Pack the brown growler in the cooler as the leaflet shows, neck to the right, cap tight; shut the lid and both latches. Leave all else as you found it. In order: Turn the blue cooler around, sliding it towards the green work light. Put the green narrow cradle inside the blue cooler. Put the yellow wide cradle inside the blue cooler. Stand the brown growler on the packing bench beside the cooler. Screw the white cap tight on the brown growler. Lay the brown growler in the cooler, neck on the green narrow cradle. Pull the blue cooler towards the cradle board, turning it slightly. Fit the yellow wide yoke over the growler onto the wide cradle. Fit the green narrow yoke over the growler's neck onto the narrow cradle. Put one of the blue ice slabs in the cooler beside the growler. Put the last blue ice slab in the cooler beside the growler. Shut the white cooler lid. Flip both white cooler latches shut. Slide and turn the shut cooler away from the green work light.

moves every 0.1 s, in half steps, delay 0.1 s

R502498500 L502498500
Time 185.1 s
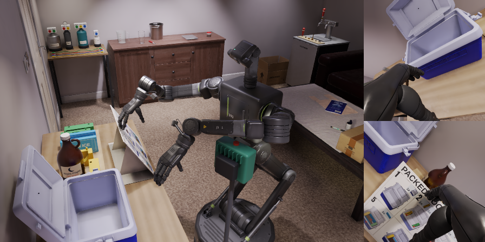C530 R437699593500600500418500443096t515488623i521606624m504606625r487607622l472604602e477691672 L488698490500600500582500557096t515512623i521394624m504394625r487393622l472396602e584640482

R502490500e500482508 L504490501e500520492
R504474501e502450517 L504474501e499546481
R504454501500500502500e505424522 L504456499500500502500e497558481
R504446499e506416518 L504448499e492552490
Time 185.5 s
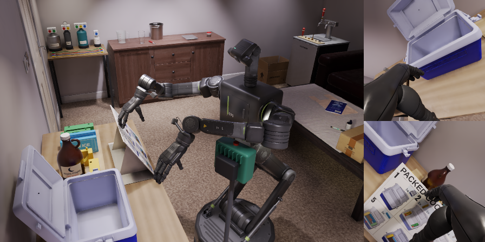C530 R437694594500600500418500443096t515488623i521606624m504606625r487607622l472604602e477682674 L488692490499600500582501557096t515512623i521394624m504394625r487393622l472396602e584647479

R502452499e505426514 L502458499e488546499
R499464498e504438509 L498472500e482548506
R494480499e504458507 L493492502e479560509
R492506500e500502500 L492504500500500498500e500498500 B500500500
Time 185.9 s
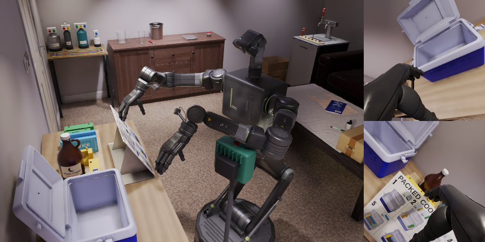C530 R439686593499600500418499443096t515488623i521606624m504606625r487607622l472604602e478670676 L490682489497600499582503557096t515512623i521394624m504394625r487393622l472396602e583653479

Re499514498 L488512499e502494499 B500500500
hold
hold
hold
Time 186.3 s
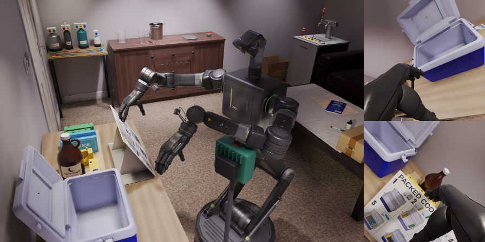C530 R439687593499600500418499443096t515488623i521606624m504606625r487607622l472604602e478672676 L489683489498600500582502557096t515512623i521394624m504394625r487393622l472396602e583653479

R494500499 L494502499
hold
L496502499500500500500e504486499
Le509480498
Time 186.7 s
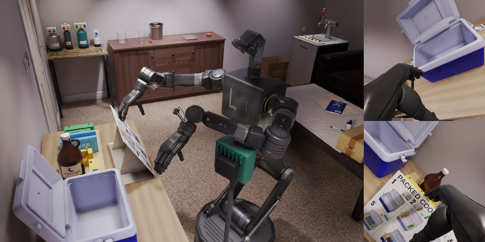C530 R438687593499600500418499443096t515488623i521606624m504606625r487607622l472604602e478672676 L488684489498600500582502557096t515512623i521394624m504394625r487393622l472396602e583652479

hold
L504494499
L506498501 B500500500
Re500500500 Le504476501
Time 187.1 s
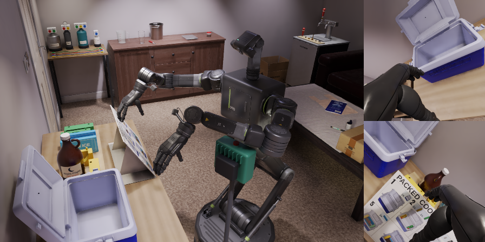C530 R437687593500600500418500443096t515488623i521606624m504606625r487607622l472604602e478672676 L488684489498600500582502557096t515512623i521394624m504394625r487393622l472396602e584650479

Le505452505
Le511440507
L502498500e506446510
Le501450513
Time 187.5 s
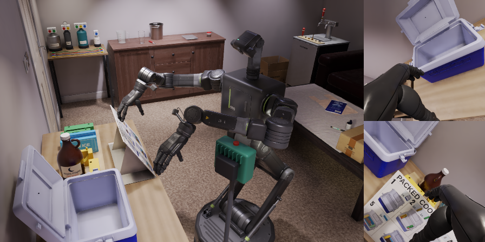C530 R437688593500600500418500443096t515488623i521606624m504606625r487607622l472604602e478672676 L488684489498600500582502557096t515512623i521394624m504394625r487393622l472396602e586640480

Le502448515
Le502448517
Le503462513
hold
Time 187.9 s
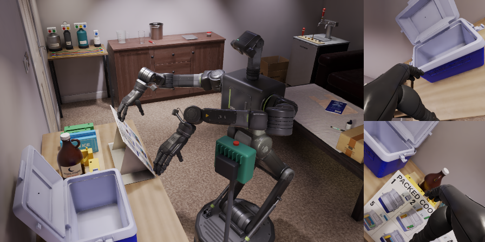C530 R437687593500600500418500443096t515488623i521606624m504606625r487607622l472604602e478672676 L488684489498600499582502557096t515512623i521394624m504394625r487393622l472396602e586630483

hold
hold
B500499500
B499492500
B497480500
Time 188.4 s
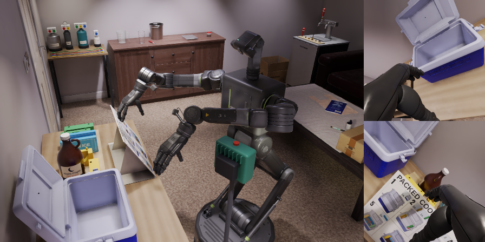C530 R437687593500600500418500443096t515488623i521606624m504606625r487607622l472604602e478672677 L488684489498600500582502557096t515512623i521394624m504394625r487393622l472396602e586629484

B495467500
B493457500
B492449499
B492444499
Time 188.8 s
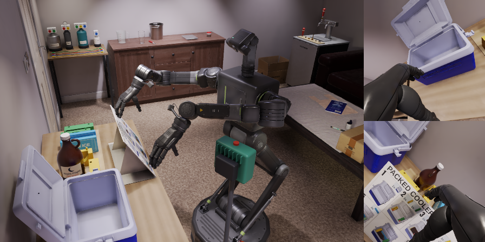C530 R428687612500600500418500443096t515488623i521606624m504606625r487607622l472604602e471672692 L479684508498600500582502557096t515512623i521394624m504394625r487393622l472396602e578629499

B492442500
B492445500
B492449500
B493456500
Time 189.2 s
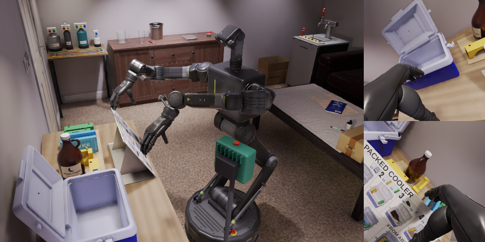C530 R419688631500600500418500443096t515488623i521606624m504606625r487607622l472604602e460672713 L469684526498600499582502557096t515512623i521394624m504394625r487393622l472396602e568630520

B495465500
B497477500
B499490500
hold
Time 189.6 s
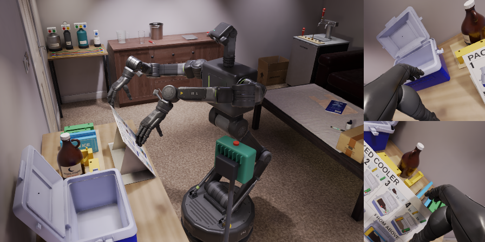C530 R414688640500600500418500443096t515488623i521606624m504606625r487607622l472604602e455672722 L464684536498600499582502557096t515512623i521394624m504394625r487393622l472396602e564630529

hold
L504498499
hold
hold
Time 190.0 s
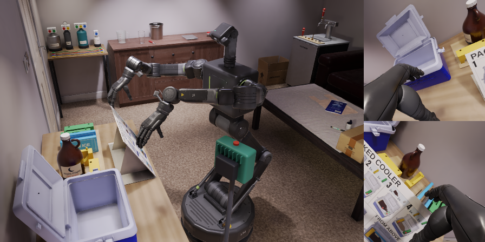C530 R415687639500600500418500443096t515488623i521606624m504606625r487607622l472604602e455672722 L465684534498600500582502557096t515512623i521394624m504394625r487393622l472396602e564630529

hold
hold
hold
hold
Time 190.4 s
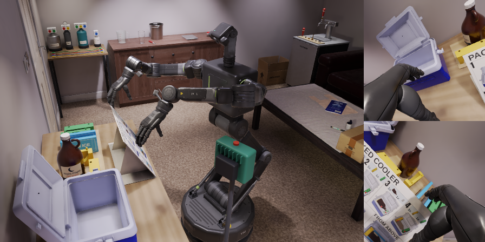C530 R415688640500600500418500443096t515488623i521606624m504606625r487607622l472604602e455672722 L465684535498600500582502557096t515512623i521394624m504394625r487393622l472396602e563629529

hold
hold
R504498499498500500500
R510498492495498497500
R516498485491498494500
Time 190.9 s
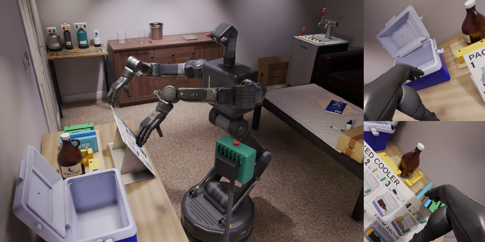C530 R415688639500600499418500443096t515488623i521606624m504606625r487607622l472604602e456672722 L465684535498600500582502557096t515512623i521394624m504394625r487393622l472396602e564630529

R521498481488498489500e501496504
R527498474483498485500e501494504
R532494469478498482500e502494507
R540492465475498477500e502498507
